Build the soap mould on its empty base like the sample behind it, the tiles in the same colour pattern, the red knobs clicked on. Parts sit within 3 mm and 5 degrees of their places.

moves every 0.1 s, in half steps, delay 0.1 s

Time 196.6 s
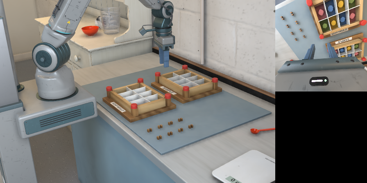C524 R524638617500600500472500596040e466529574

done
